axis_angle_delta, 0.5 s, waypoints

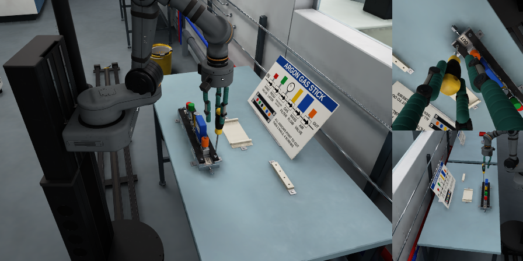R 443 16 225, 1 0 -100, -96 -27 -1, 37. Base. Camera 384 -911 846, -1 81 -59, 100 1 0

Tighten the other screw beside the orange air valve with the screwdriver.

position: 0.0 0.2 -0.8; rotation: 0.00 -0.01 -1.00 12.1; gripper: 2.8
base: -0.1 0.1 0.0
